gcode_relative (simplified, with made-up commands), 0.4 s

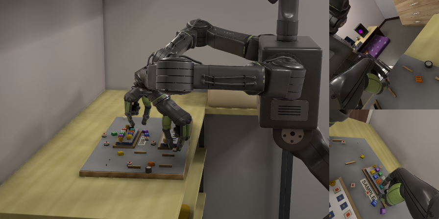R 488 -29 76, -3 4 -100, 87 50 -1, 12, tips 16 28 125, 16 66 126, 6 43 74, -10 40 66, -21 39 59. L 342 155 59, 0 0 -100, 93 -36 0, 1, tips 15 -34 124, 16 -57 126, 7 -44 70, -10 -40 62, -21 -40 56. Base. Camera 174 1693 581, 13 -96 -26, -99 -13 0

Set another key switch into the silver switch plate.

T1 G91 G1 X51.3 Y-1.2 Z-0.5 A-0.7 B-0.8 C20.0 S12.3
T2 G91 G1 X12.6 Y-73.5 Z15.2 A-0.2 B-0.2 C14.4 S0.0
T2 M100 (middle) 0.1 -0.1 -3.1
T2 M100 (ring) 0.1 -0.5 -2.5
T2 M100 (little) -0.6 -0.4 -2.2
